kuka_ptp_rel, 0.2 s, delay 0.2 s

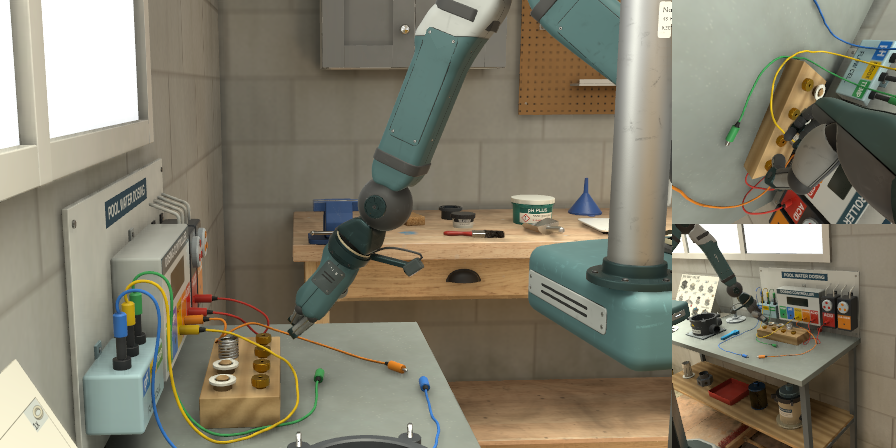R joints -53 39 118 -16 -93, 417 418 113, 79 6 -61, -43 75 -50, 14, tips 17 27 107, 17 67 107, 6 43 74. Torso joints 758. Base. Camera -766 607 463, 97 -19 -17, -19 -98 0

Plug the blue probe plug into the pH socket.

PTP_REL {A1 2.12, A2 0.78, A3 5.83, A4 -9.31, A5 9.52}
